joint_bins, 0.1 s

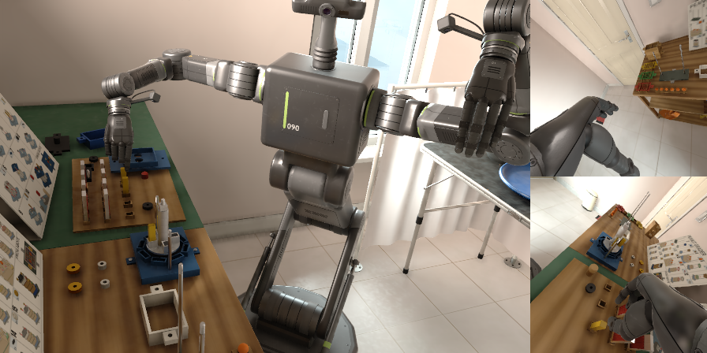R joints 108 116 -106 117 107 -61 -40, 285 -456 124, 1 1 -100, 80 60 1, 14, tips 15 27 124, 15 67 125, 6 44 74, -10 41 66, -21 39 60. L joints 111 62 -48 91 80 -115 24, 418 395 478, 0 0 -100, -100 0 0, 96, tips 15 12 123, 21 -106 124, 4 -106 125, -13 -107 122, -28 -104 102. Torso joints 273. Base. Camera 1345 381 816, -82 -32 -47, -40 91 8

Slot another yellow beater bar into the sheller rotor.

131 128 120 124 128 129 120 38 128 128 128 128 128 128 128 128 128 128 128 128 128 128 128 127 129 128 129 128 129 128 255 128 128 128 128 128 128 128 128 128 128 128 128 128 128 128 130 128 128 128
